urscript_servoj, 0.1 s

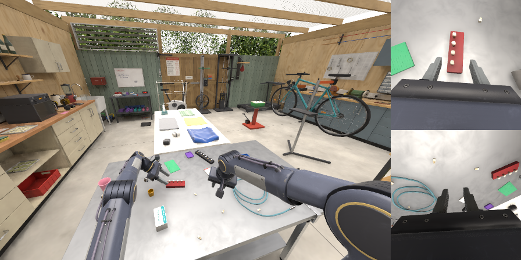R joints -36 21 -19 99 -19 47 43, 508 -107 190, 36 8 -93, 25 95 18, 30. L joints 3 70 -30 31 52 89 71, 679 178 63, 2 -70 -71, -100 -3 0, 58. Torso joints 494. Base. Camera 66 0 691, 90 0 -43, 0 -100 0
servoj([-0.6338, 0.3742, -0.3359, 1.7192, -0.3292, 0.8158, 0.7510]) # right
rq_move(184) # right
servoj([0.0559, 1.2270, -0.5235, 0.5451, 0.9113, 1.5556, 1.2451]) # left
rq_move(121) # left
set_torso([0.494])
set_base([0.000, 0.000, 0.0000])

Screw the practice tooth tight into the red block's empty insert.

servoj([-0.6343, 0.3734, -0.3358, 1.7179, -0.3291, 0.8178, 0.7508]) # right
servoj([0.0217, 1.1763, -0.5964, 0.4969, 0.8572, 1.6125, 1.3061]) # left
